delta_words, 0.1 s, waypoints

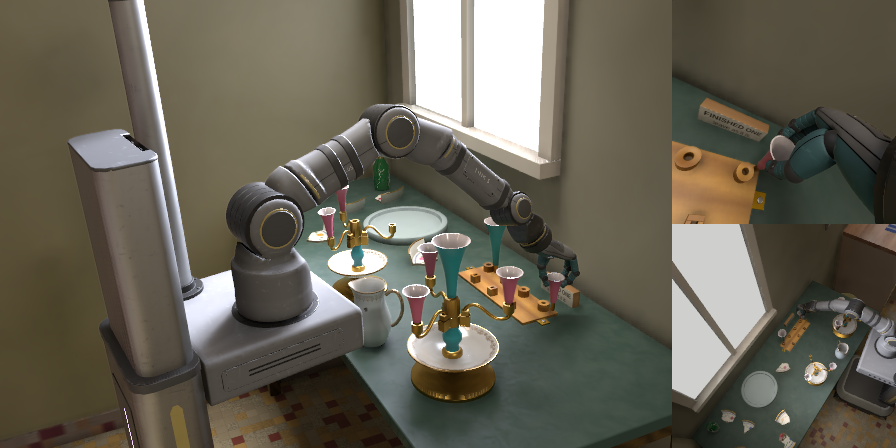R 405 682 1259, 0 99 14, 100 0 1, 18, tips 13 22 104, 20 52 106, 5 54 105. Base. Camera 761, -3 38 92, 100 7 0

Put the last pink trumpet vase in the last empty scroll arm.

R up 26 cw 1 close 15t501511497i499493498m500496498 B500500500
